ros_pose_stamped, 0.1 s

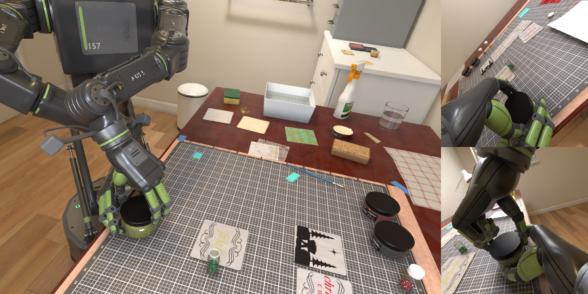R 596 -80 21, 78 28 -56, 42 -90 13, 74, tips 16 12 125, 26 112 121, 6 90 126, -9 41 57, -21 40 52. L 608 -80 56, -4 1 -100, -83 -56 3, 68, tips 15 -6 124, 24 -88 125, 6 -89 125, -10 -42 56, -22 -42 51. Camera 1027 -185 479, -70 47 -54, 50 86 10
right_pose: {position: {x: 0.5964, y: -0.0803, z: 0.0214}, orientation: {x: -0.855, y: -0.222, z: -0.467, w: 0.045}}
right_gripper: {position: 0.0738}
right_thumb: {thumb_x: 0.0158, thumb_y: 0.0119, thumb_z: 0.1249}
right_index: {index_x: 0.0261, index_y: 0.1119, index_z: 0.1212}
right_middle: {middle_x: 0.0059, middle_y: 0.0896, middle_z: 0.1256}
right_ring: {ring_x: -0.0095, ring_y: 0.0411, ring_z: 0.0569}
right_little: {little_x: -0.0212, little_y: 0.0403, little_z: 0.0518}
left_pose: {position: {x: 0.6080, y: -0.0798, z: 0.0565}, orientation: {x: 0.884, y: -0.468, z: -0.022, w: 0.005}}
left_gripper: {position: 0.0675}
left_thumb: {thumb_x: 0.0153, thumb_y: -0.0060, thumb_z: 0.1243}
left_index: {index_x: 0.0239, index_y: -0.0885, index_z: 0.1254}
left_middle: {middle_x: 0.0059, middle_y: -0.0885, middle_z: 0.1252}
left_ring: {ring_x: -0.0104, ring_y: -0.0421, ring_z: 0.0563}
left_little: {little_x: -0.0220, little_y: -0.0419, little_z: 0.0509}

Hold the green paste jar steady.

right_pose: {position: {x: 0.5964, y: -0.0806, z: 0.0215}, orientation: {x: -0.855, y: -0.222, z: -0.467, w: 0.045}}
right_gripper: {position: 0.0587}
right_thumb: {thumb_x: 0.0158, thumb_y: 0.0399, thumb_z: 0.1194}
right_index: {index_x: 0.0262, index_y: 0.1119, index_z: 0.1212}
right_middle: {middle_x: 0.0060, middle_y: 0.0640, middle_z: 0.1204}
right_ring: {ring_x: -0.0095, ring_y: 0.0412, ring_z: 0.0565}
right_little: {little_x: -0.0209, little_y: 0.0404, little_z: 0.0518}
left_pose: {position: {x: 0.6074, y: -0.0801, z: 0.0533}, orientation: {x: 0.884, y: -0.468, z: -0.022, w: 0.005}}
left_gripper: {position: 0.0527}
left_thumb: {thumb_x: 0.0170, thumb_y: -0.0357, thumb_z: 0.1208}
left_index: {index_x: 0.0230, index_y: -0.0738, index_z: 0.1254}
left_middle: {middle_x: 0.0060, middle_y: -0.0737, middle_z: 0.1231}
left_ring: {ring_x: -0.0106, ring_y: -0.0423, ring_z: 0.0561}
left_little: {little_x: -0.0213, little_y: -0.0411, little_z: 0.0516}
